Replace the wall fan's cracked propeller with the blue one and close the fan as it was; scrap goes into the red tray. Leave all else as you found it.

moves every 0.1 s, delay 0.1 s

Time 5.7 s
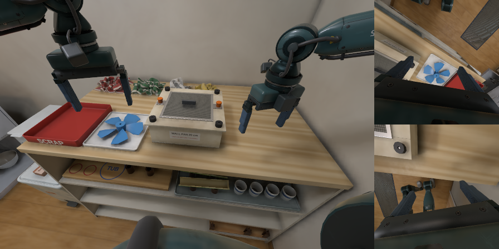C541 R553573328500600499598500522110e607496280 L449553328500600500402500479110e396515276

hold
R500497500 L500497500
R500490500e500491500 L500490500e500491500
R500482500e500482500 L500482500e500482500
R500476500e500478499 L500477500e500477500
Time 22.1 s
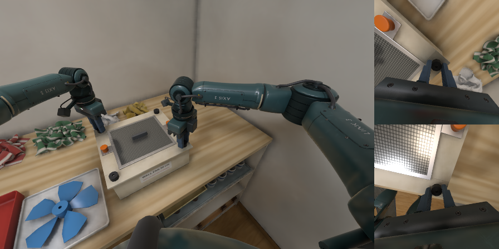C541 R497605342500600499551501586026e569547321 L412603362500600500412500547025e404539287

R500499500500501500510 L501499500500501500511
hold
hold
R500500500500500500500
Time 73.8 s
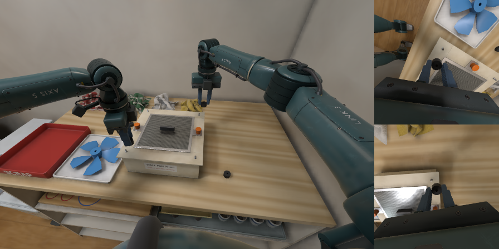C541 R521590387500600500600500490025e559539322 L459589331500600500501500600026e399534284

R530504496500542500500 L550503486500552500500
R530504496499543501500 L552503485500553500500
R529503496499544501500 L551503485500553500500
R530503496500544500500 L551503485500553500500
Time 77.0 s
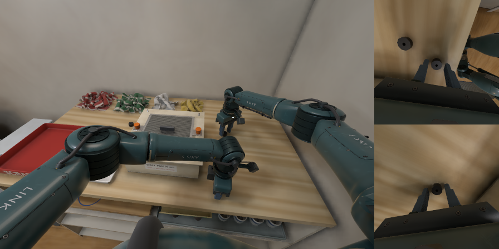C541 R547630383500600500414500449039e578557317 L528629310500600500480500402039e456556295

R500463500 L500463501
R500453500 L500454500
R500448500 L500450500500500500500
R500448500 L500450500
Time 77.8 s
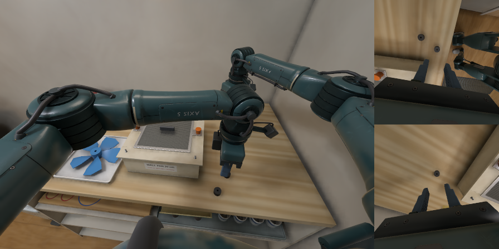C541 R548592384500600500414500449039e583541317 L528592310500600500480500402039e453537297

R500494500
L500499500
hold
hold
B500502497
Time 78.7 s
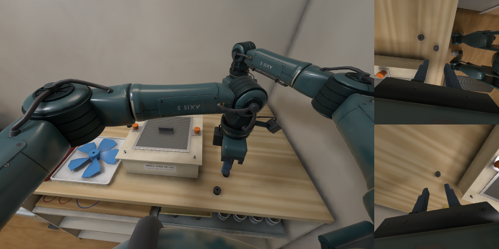C541 R548591384500600500414500449039e583541316 L528591310500600500480500402039e453536297

B506530451
B507532447
B507533446
B507532448
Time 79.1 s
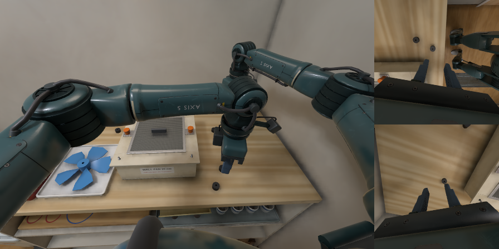C541 R548591384500600500414500449039e583541315 L528591310500600500480500402039e453536298

B506529453
B505524461
B504518470
B502511481
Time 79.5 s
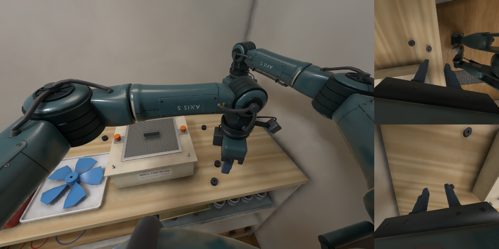C541 R548591384500600500414500449039e583541316 L528591310500600500480500402039e454536297

B501504492
hold
hold
hold
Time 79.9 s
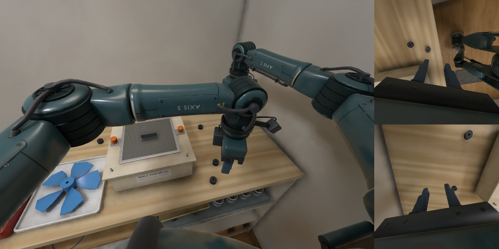C541 R548591384500600500414500449039e583541317 L528591310500600500480500402039e453536297

hold
R494500498500497500495 L491500502500501500511
R486499495500494500500 L480500504500503500500
R473499490500489500500 L463500507500506500500
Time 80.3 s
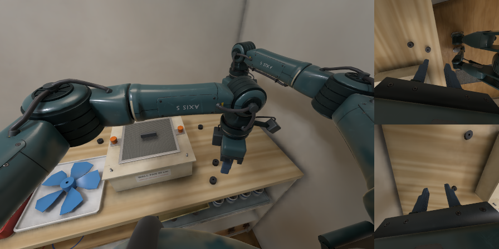C541 R546591383500600500416500446034e582541317 L525591311500600500479500402049e449536297

R464498487500485500500 L449500510500508500500
R459498485500482500500 L441501512500509500500
R456498484500481500500 L439501512499509500500
R456498484500481500500 L438500512499509501500
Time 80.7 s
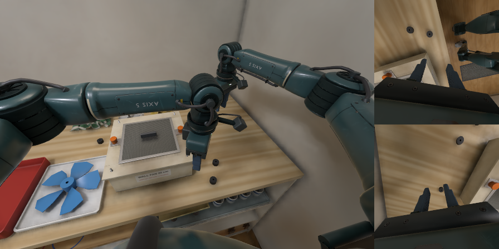C541 R530590377500600500431500428034e577540319 L503591316500600500467500406050e427537296

R456498484500481500500 L438500512500509501500
R456498483500481500500 L438500512500509500500
R457498483500481500500 L438500512500509500500
R457498484500481500500 L438500513500509501500
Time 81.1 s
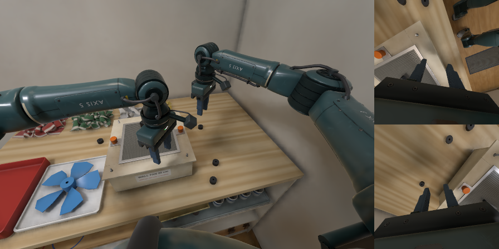C541 R511589370500600500454500411034e567540321 L475591321501600500454500411050e404537287

R456498484500482500500 L439500513500510501500
R456498484500482500500 L439500513500510500500
R456498484500481500500 L438500512500509500500
R457498484500481500500 L438501512500509501500
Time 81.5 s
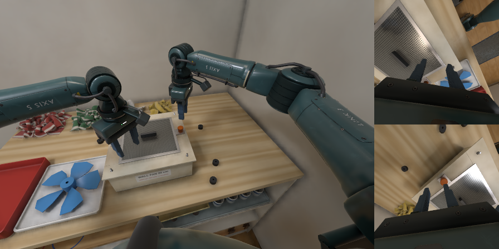C541 R491588363500600500481500402034e553539322 L448591327501600500442501419050e389539276

R457498484500481501500 L438501513500510501500
R457498484500481501500 L438500513499510501500
R459499485500482500500 L439500512500509500500
R467500488500486500500 L441500512500509500500
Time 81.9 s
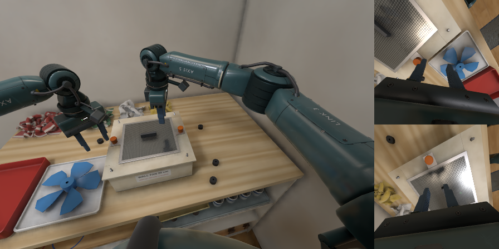C541 R472588356500600500511500401034e537539320 L421591333500600500431500428050e381539267

R478502491500491500500 L445500511500509501500
R489503496500495500500 L459500509500507501500
R496503499 L474500506
L488500503500502501500
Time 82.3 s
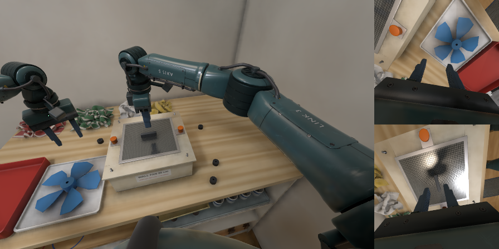C541 R464588353500600500523500403034e531539319 L400591337500600500423500436050e379540265

hold
L500500500501500500500
hold
hold
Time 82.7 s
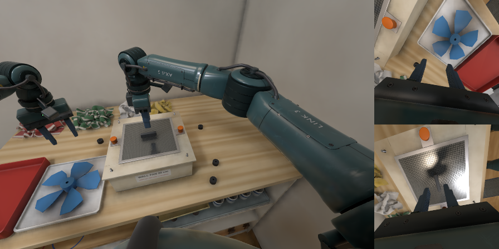C541 R464589353500600500523500403034e531539319 L398591337500600500423500436050e379540264

hold
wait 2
R501506500
R503513500
R504521500500499500500
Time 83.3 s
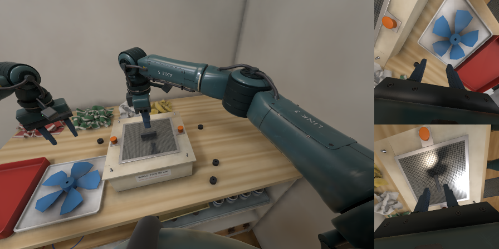C541 R464590353500600500523500403034e532540319 L398591337500600500423500436050e379540264

R505526500
R503526500
R501521500
R500514500
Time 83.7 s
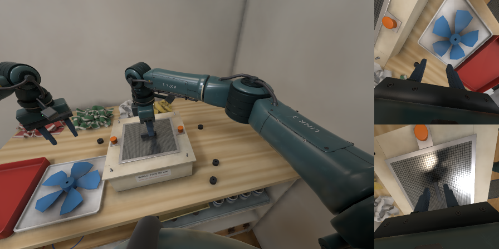C541 R466601352500600500524500403034e533546319 L398591337500600500423500436050e379540264

R501509500
hold
R500501500
R499500500500500500466
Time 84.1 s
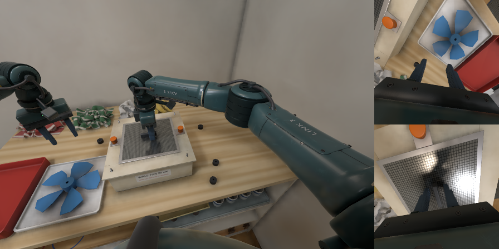C541 R466604352500600500524500403034e534547319 L398591337500600500423500436050e379540264

hold
hold
hold
hold
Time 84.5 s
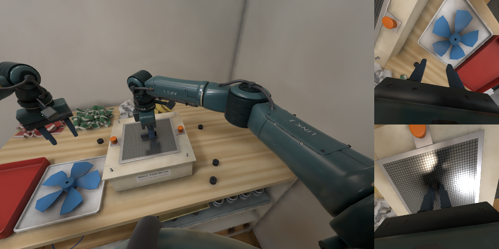C541 R466604352500600500524500403010e533547319 L398591337500600500423500436050e379540264

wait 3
R500499500
R500497500
R500494500
R500491500
R500487500
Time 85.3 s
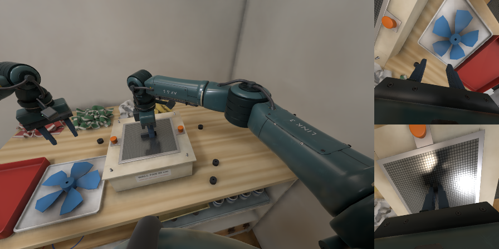C541 R466603352500600500524500403009e533546319 L398591337500600500423500436050e379540264

R501485500
R501480500
R504477500
R512479502
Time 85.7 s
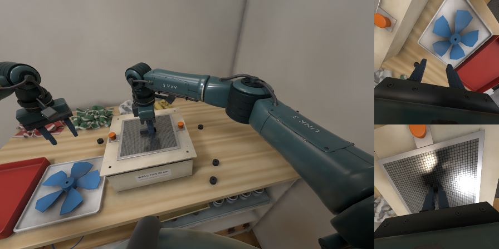C541 R466596352500600500524500403009e534542320 L398591337500600500423500436050e379540264

R522483504 L502499500500501500500
R533488506 L510500502500504500500
R542494507 L520501505500509500500
R548497508 L536502509500517500500e512496515
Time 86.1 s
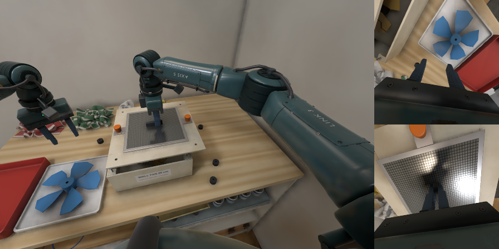C541 R478590355500600500524500403009e548540322 L401591338500600500420500440050e380540266

R549498508 L550502512500524500500e519497524
R550499508 L557502513500528501500
R550499508 L560503514500529500500
R550499508 L561504515500530500500
